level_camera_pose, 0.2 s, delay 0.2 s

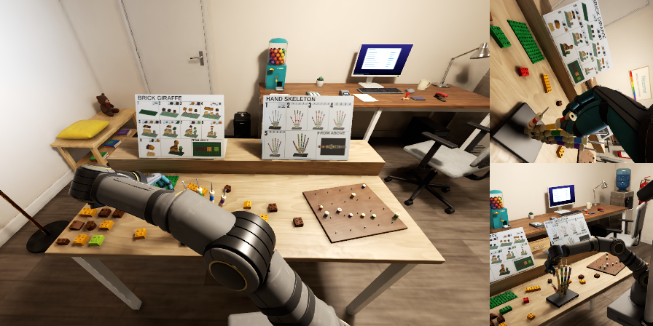R -229 430 382, 37 93 5, 6 -8 100, 5, tips 12 30 104, 20 47 105, 5 48 105. Base. Camera 1415, 0 62 79, 100 0 0
R443607345537593505506492600005t500500500i500500500m500500500 B500500500

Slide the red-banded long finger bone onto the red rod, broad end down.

R437612352538592506503492600000t500505498i499497499m500496498
